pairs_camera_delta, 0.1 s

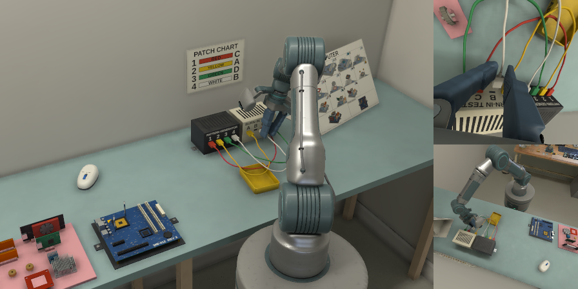R 174 -39 1890, -25 86 45, -83 5 -55, 16. Base. Camera 1909, 2 -83 -56

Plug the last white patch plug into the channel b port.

position x=-7 y=+7 z=+17 rotation rx=-0.1 ry=-0.1 rz=+0.2 grip=-16 | base forward=+0 left=+0 turn_left=+0.0
